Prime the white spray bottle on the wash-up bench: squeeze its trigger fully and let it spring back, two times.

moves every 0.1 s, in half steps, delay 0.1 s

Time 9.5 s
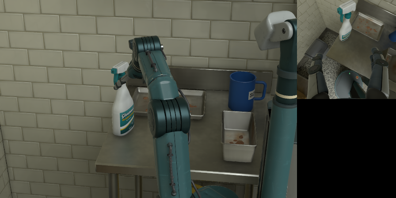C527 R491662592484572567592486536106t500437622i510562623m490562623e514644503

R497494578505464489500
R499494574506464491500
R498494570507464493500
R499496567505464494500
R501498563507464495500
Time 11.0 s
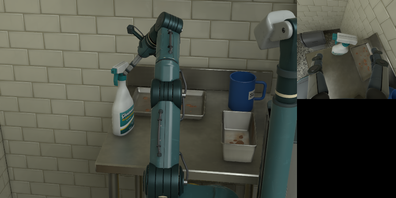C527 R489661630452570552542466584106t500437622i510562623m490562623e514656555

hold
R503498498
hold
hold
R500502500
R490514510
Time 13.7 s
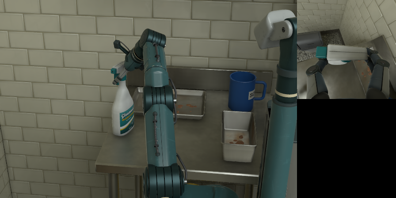C527 R477678642452570552542466584076t500456624i510546624m490545624e508664561

R502498499504500499500t500523497
R504498499503500498500
R504498502503500498500
hold
Rt500521498i500483500m500485500
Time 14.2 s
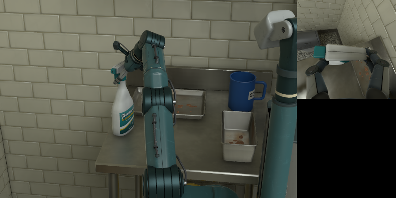C527 R477678643454569556541461583072t500457623i510544623m490542624e507665560

Rt500519499i500484500m500487500
Rt500518499i500485500m500488500
Rt500523497i500482499m500484499
Rt500524497i500481499m500483499
Rt500528496i500476498m500479498
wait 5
R504498499
R504496499
hold
hold
hold
hold
Rt500523497i500482499m500484499
Rt500519498i500485499m500487499
Rt500510500i500492500m500493500
R502496496498500501500t500501500i500500501m500500501
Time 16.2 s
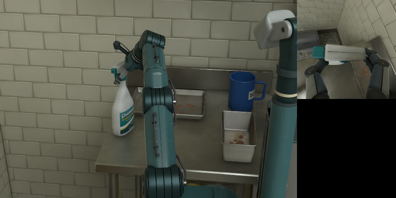C527 R477678643454569555541461583072t500455622i510543623m490541624e507665561

R501496494497500502500t500500501i500502500m500502500
R502498496497500502500t500501501i500502500m500502500
R500500497497500502500
R500500497495500503500t500503501i500501500m500501500
R500498497t500499500i500505500m500505500
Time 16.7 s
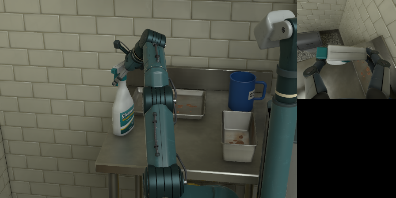C527 R477677642452570553542465584084t500448622i510548623m490547624e508664561

R500498497498500501500t500499500i500506500m500505500
Ri500504500
Ri500499500m500501500
Rt500498500i500501500m500503500
hold
Rt500498500
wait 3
Rt500503500
Rt500509501i500495501m500496501
Rt500503500i500497500m500498500
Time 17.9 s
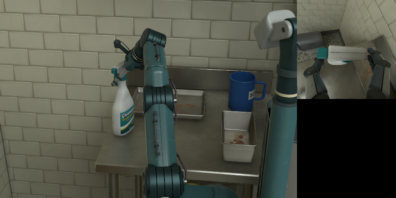C527 R477677642452570552542466584094t500446622i510554623m490554624e508664561

Rt500504501i500497501m500497501
Rt500512501i500492501m500492501
Rt500520501i500486502m500486502
Rt500515501i500490501m500490501
Rt500513500i500490500m500492500
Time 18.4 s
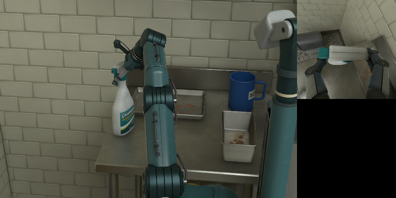C527 R477677642452570552542466584081t500453623i510549624m490548625e508664561

Rt500519499i500484500m500486500
Rt500521499
R504498499t500524499i500481501m500484501
R504498499502500499500t500522499i500482501
R503498500503502498500t500523498i500481500m500484500
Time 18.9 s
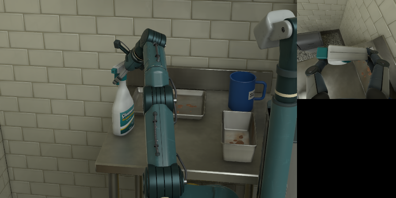C527 R477677642452570553542466584076t500456623i510547624m490546624e508664561

R503498500506502498500t500526496i500478499m500481499
R504500499504500499500
R506498501503500498500t500526496i500478499m500481499
R506498501503500498500
hold
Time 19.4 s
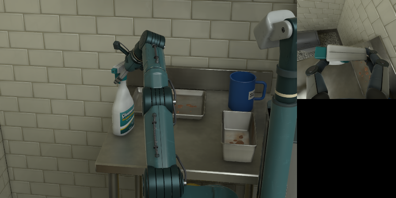C527 R477678643454569556541461582072t500458623i510545624m490543624e507664560

hold
R503498500
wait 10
Rt500524497i500479499m500483499
R502498499500500500500t500518498i500485500m500488500
R503498498498500501500t500514499i500488500m500491500
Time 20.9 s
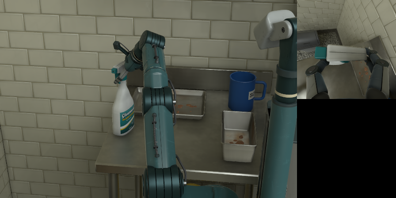C527 R477678643454569556541461582072t500458623i510545624m490543624e507664560

R502498496497500502500t500507500i500494500m500496500
R501496494495500503500t500501500i500500501m500499500
R499496496495500503500t500501500i500501500m500501500
R500498497495500503500t500502500i500501500m500501500
R502498496
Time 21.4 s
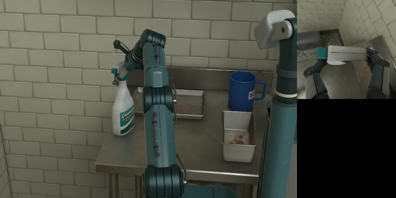C527 R477677642453570553542465584082t500451622i510548624m490547624e508664561

Rt500503501i500501501m500500501
R502498499500500500500t500498501i500504500m500503500
Rt500497501i500504500m500504500
R504498499t500495500i500505499m500507499
Ri500501500m500503500
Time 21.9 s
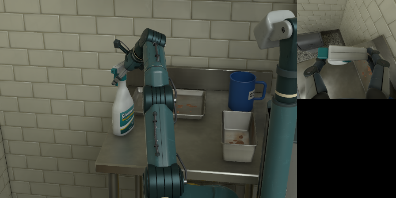C527 R477677642452570552543466584089t500448623i510552624m490550624e508664561

R503498498t500496500i500502500m500503500
R504496495m500501500
R507490493t500495500i500504500m500504500
R509486489
R516478484t500495500i500506500m500506500
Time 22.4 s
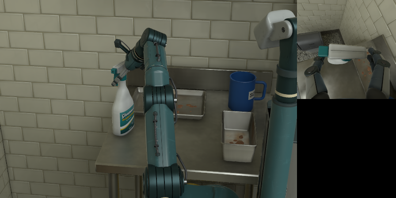C527 R478676641452570552542466584099t500443622i510556624m490556624e508663561

R521468475
R530458469t500497500i500503500m500503500
R535452463
R535452463
R528458467
